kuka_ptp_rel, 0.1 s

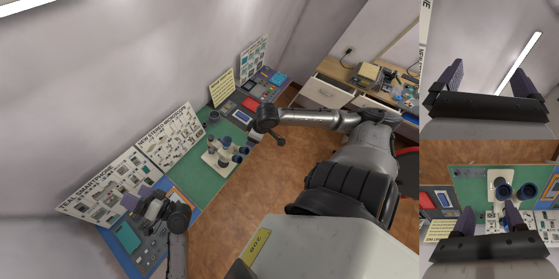R joints -39 69 20 138 63 -88 26, 258 -410 389, 0 1 -100, -20 98 1, 58. L joints -1 8 -46 121 96 65 -3, 425 89 458, 94 31 16, -25 28 93, 94. Torso joints 605. Base. Camera 203 -47 972, 31 -34 -89, -74 -68 0

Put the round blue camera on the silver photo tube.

R: PTP_REL {A1 0.09, A2 0.12, A3 -0.19, A4 -0.11, A5 -0.11, A6 -0.14, A7 0.14}
L: PTP_REL {A1 0.04, A2 -0.06, A3 -0.01, A4 -0.05, A5 -0.01, A6 0.00, A7 0.00}
